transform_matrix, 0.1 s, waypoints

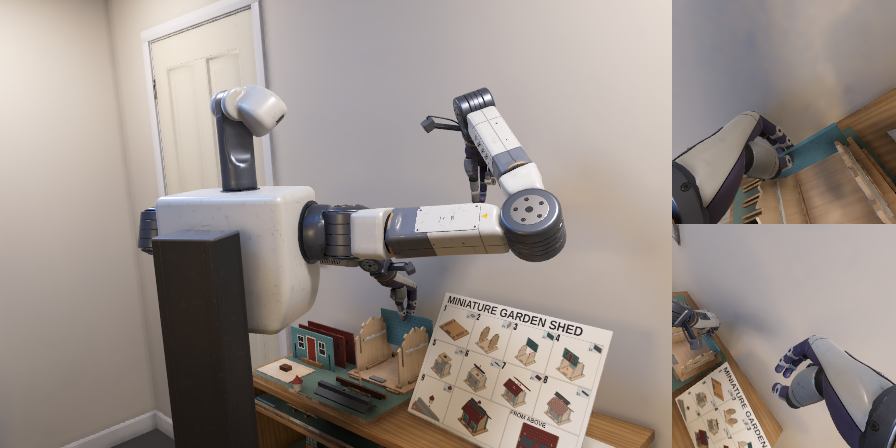R 364 -424 509, 0 0 -100, 100 0 0, 14, tips 15 32 124, 23 61 126, 6 61 125, -10 40 66, -21 39 59. L 522 -196 166, 4 1 -100, -93 36 -3, 0, tips 15 -39 124, 24 -53 126, 7 -55 125, -10 -43 56, -22 -41 51. Base. Camera -943 -630 668, 91 39 -15, 38 -92 -7
right matrix: 0.003 1.000 -0.002 0.364 1.000 -0.003 0.004 -0.424 0.004 -0.002 -1.000 0.509; gripper: 0.014; thumb: 0.015 0.032 0.124; index: 0.023 0.061 0.126; middle: 0.006 0.061 0.125; ring: -0.010 0.040 0.066; little: -0.021 0.039 0.059
left matrix: -0.357 -0.933 0.042 0.522 -0.934 0.357 0.012 -0.196 -0.027 -0.035 -0.999 0.166; gripper: 0.000; thumb: 0.015 -0.039 0.124; index: 0.024 -0.053 0.126; middle: 0.007 -0.055 0.125; ring: -0.010 -0.043 0.056; little: -0.022 -0.041 0.051
base: 0.000 0.000 0.000

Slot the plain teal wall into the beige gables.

right matrix: 0.004 1.000 -0.009 0.365 1.000 -0.004 0.016 -0.423 0.016 -0.009 -1.000 0.508; gripper: 0.015; thumb: 0.014 0.031 0.125; index: 0.023 0.062 0.126; middle: 0.006 0.062 0.125; ring: -0.010 0.040 0.065; little: -0.022 0.039 0.059
left matrix: -0.361 -0.932 0.043 0.522 -0.933 0.361 0.000 -0.196 -0.016 -0.040 -0.999 0.162; gripper: 0.001; thumb: 0.017 -0.055 0.118; index: 0.022 -0.045 0.123; middle: 0.006 -0.048 0.122; little: -0.021 -0.041 0.051
base: 0.000 -0.001 -0.001
